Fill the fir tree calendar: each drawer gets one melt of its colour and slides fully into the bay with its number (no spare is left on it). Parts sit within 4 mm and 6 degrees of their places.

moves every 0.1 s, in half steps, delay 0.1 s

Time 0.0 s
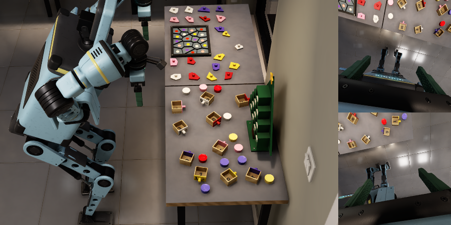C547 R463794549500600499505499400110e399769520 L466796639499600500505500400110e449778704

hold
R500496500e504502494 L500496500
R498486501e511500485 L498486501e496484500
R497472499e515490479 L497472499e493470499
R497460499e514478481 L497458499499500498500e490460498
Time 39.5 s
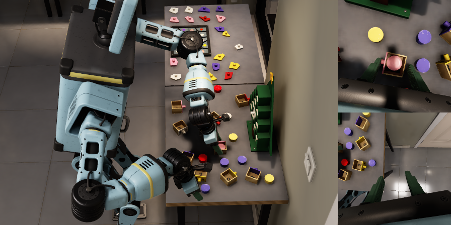C547 R513857490535593510528500404050e431794441 L539900571540592501502500400063e508822643

hold
hold
L500478500
L500456500500502500467
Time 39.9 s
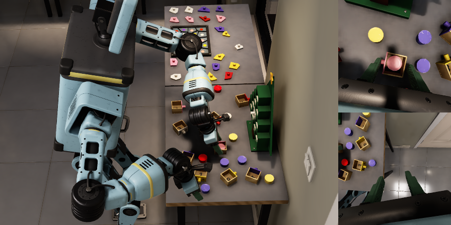C547 R513857490535593510528500404050e431794441 L539899572540592501502500400063e508822643

L501460502500506500500
L500478504500514500500
L503492507500524496500
L504500509500532496500
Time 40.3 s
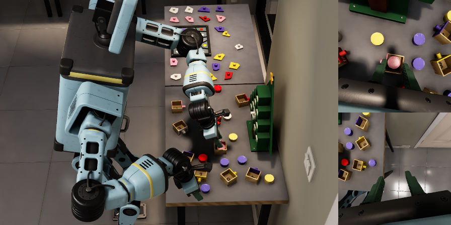C547 R513857490534593510528500404050e431794441 L539892572541591498494500400030e510818648

L502504510498538496500
L503502512498538496500
L503504512498538496500
L502504510498538494500
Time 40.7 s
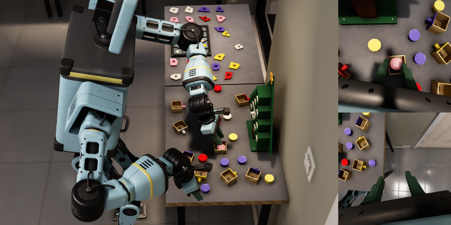C547 R513857490535593510528500404050e431794441 L540893574541590485467500406030e510817656

L500504511498538494500e499486535
L500504511498538496500e500484532
L500504511497538497500e499486533
L500504511497538497500
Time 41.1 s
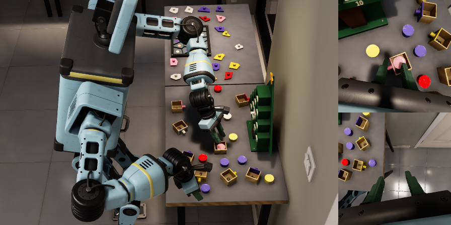C547 R513857490534593510528500404050e431794441 L540894577538588472441500419030e510814664

L501500513497538497500
L498504512497538497500
L500504511497538497500
L500504511497536497500
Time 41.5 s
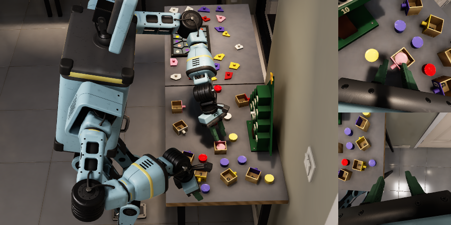C547 R513857490535593510528500404050e431794441 L540894579530586459420500440030e509811669

L498504512497538497500
L496504512496538500500e503466503
L496502512496536500500e504468500
L500502511495536498500e500488506
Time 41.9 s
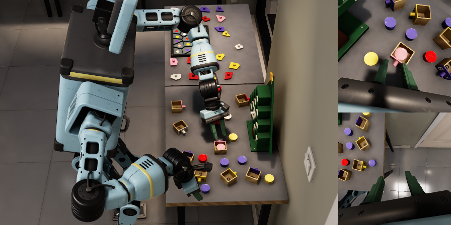C547 R513857490535593510528500404050e431794441 L540895582518584450407499464030e510805671

L498504512497536499500e492524523
L498502512497534499500e483548533
L496504512496530500500e485546526
L498502510497524499500
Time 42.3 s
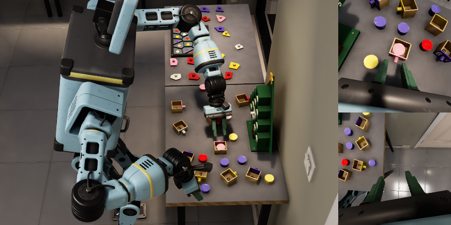C547 R513857490535593510528500404050e431794441 L539896584505583444401499489030e507812676

L497502503499514498500
L500500500500506500500
hold
hold
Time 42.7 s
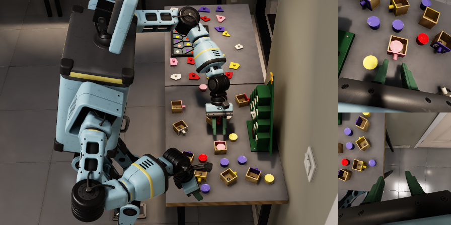C547 R513857490535593510528500404050e431794441 L539896585500582443400499498030e507814677

L499502498
L499516487
L500532478
L499534477
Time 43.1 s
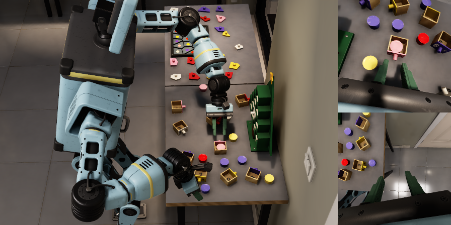C547 R513857490535593510528500404050e431794441 L539898584500582443400499498030e507817674

L500528480499500498500
L500516489
hold
hold
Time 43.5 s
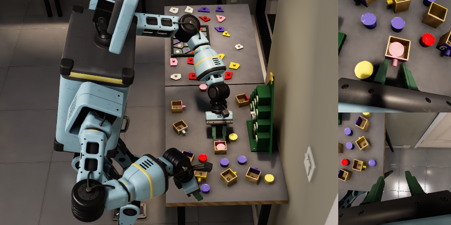C547 R513857490535593510528500404050e431794441 L539903580501582443400500498030e507820671

L502500499500500500478
hold
L499500498
hold
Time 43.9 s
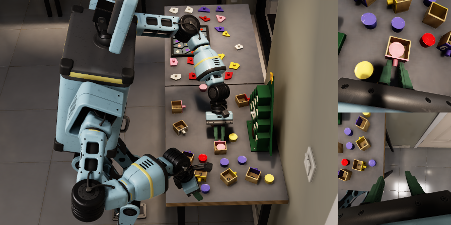C547 R513857490535593510528500404050e431794441 L539903580501582443400500498010e507820671

hold
hold
L500500500500500500497
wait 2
L500478500
L500454500
L503438501500498500500e507452512
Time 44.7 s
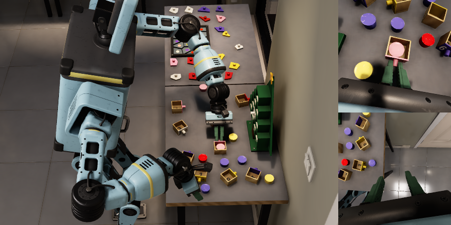C547 R513857490534593510528500404050e431794441 L539900580501582443400500498009e507817672

L502438504501494502500e507448512
L504448505501488502500e505452513
L505466507500480500500e504458509
L509474507500472500500e503452503
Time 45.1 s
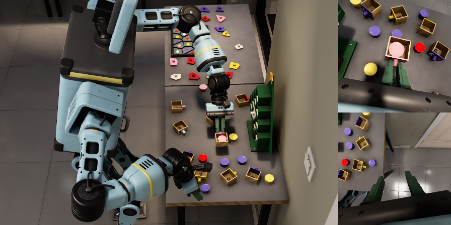C547 R513857490534593510528500404050e431794441 L540888581504582443400499491009e509806675

L510474509500466500500e504444498
L508474510498464501500e502450499
L509474511498464501500
L510474513500462500500
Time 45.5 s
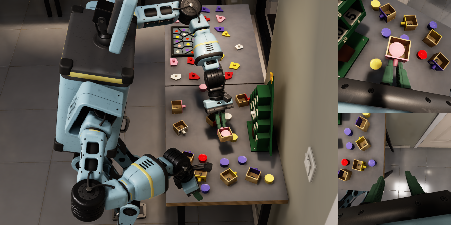C547 R513857490535593510528500404050e431794441 L542883583519582446406500467009e509796675

L510474513501462502500
L512472512500462500500
L512472512500462500500
L510474513500462500500
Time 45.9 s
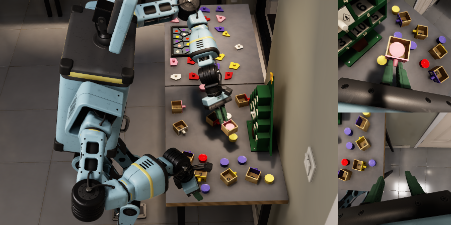C547 R513857490534593510528500404050e431794441 L544877586533582454419500442009e508797678

L511474515500464500500
L510474513500464500500
L510474513500462500500e502494495
L508474514500462500500e503490492
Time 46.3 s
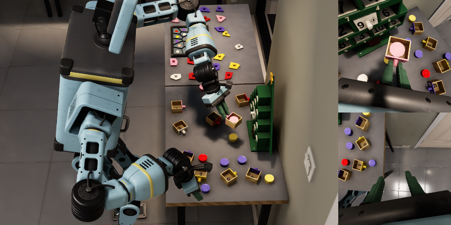C547 R513857490535593510528500404050e431794441 L547871589545582465438500421009e508797678

L508474514500464500500e504490490
L508474514500464500500e504492488
L509474516500464500500e505492485
L509474516500464500500e505490485
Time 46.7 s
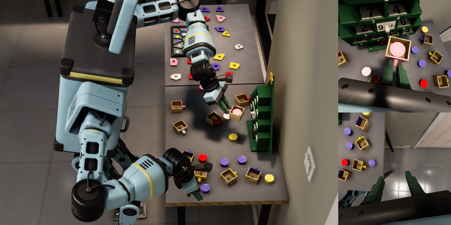C547 R513857490535593510528500404050e431794441 L548865592553582479463500407009e508795676

L506476515500464500500e506490482
L506472515500464500500e505488481
L508476514500466500500e505490481
L514482512500474500500
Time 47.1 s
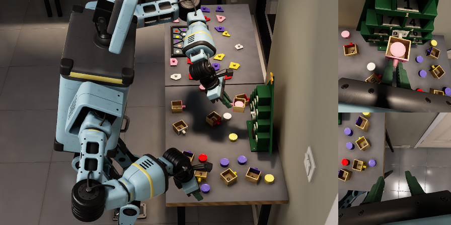C547 R513857490535593510528500404050e431794441 L550859596556582494489500401009e510793672

L521488509500480500500
L530492505
L533496501500496500500
L522500500
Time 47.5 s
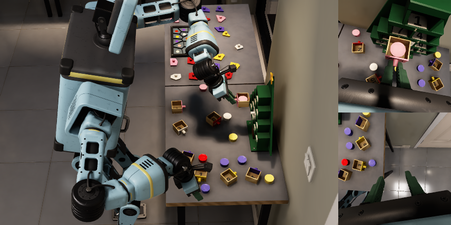C547 R513857490535593510528500404050e431794441 L555857597557582501501500400009e510792670

L506500500
hold
hold
L507500501
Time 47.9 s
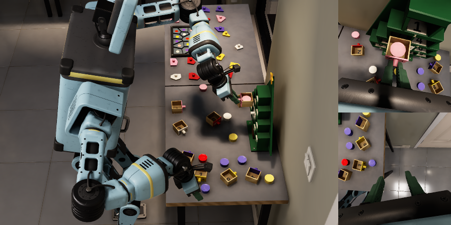C547 R513857490535593510528500404050e431794441 L557857597557582501502500400009e510793670

L515500500503500501500
L518500501
L520500500
L529500501
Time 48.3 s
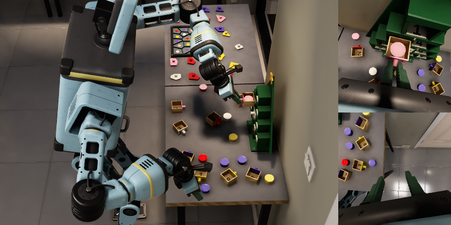C547 R513857490535593510528500404050e431794441 L560857597556583502502501400009e510793669

L536500503e501498493
L539500501e502498490
L539500501e502500490
L531500502
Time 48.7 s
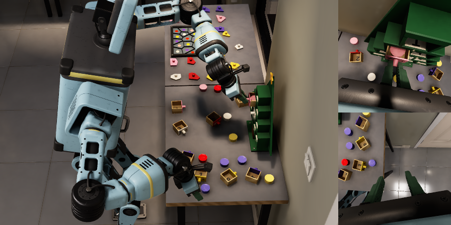C547 R513857490534593510528500404050e431794441 L568857597556583502502501400009e511793667

L520500502
L509500501
L503500501500500500514
hold
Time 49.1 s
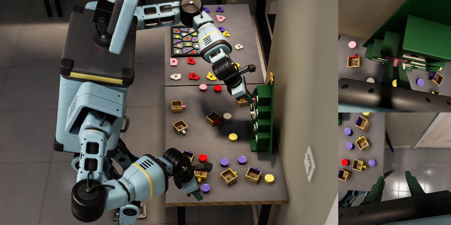C547 R513857490535593510528500404050e431794441 L571857597556583502502501400009e511793666

hold
hold
hold
hold
L478492500
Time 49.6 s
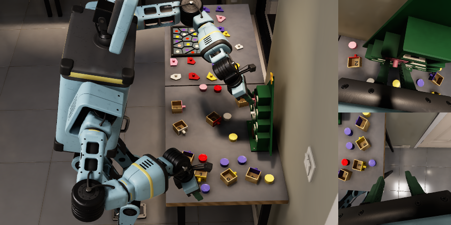C547 R513857490535593510528500404050e431794441 L572857598556583502502501400023e511793666

L460488502500502500527
L455496517499506503500
L461514536499512507500
L467534557500520511500e477504570
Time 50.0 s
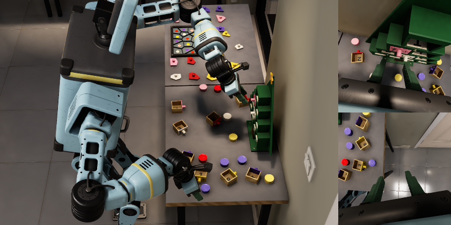C547 R513857490535593510528500404050e431794441 L563857601554584499497501400050e509793674

L472548574502526514500e471508581
L474552582502530516500e464514584
L472556583502530516500e462518581
L474548582504530514500e459512573
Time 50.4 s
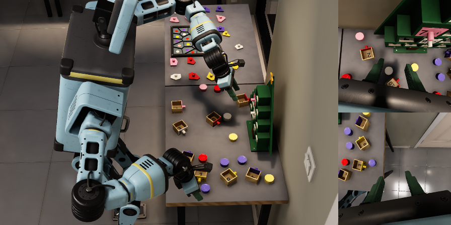C547 R513857490535593510528500404050e431794441 L557867618544589489475500403050e502795691

L470556584504530516500e460514564
L474550582505530513500e458510556
L473554585506530515500e460512549
L473554585508530514500e462512544
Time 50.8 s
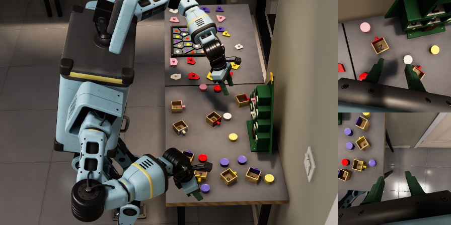C547 R513857490535593510528500404050e431794441 L551879637530594484454500411050e493798704

L473554585507530512500e466512538
L473552585509530511500
L475546580509528511500
L480536562508522510500
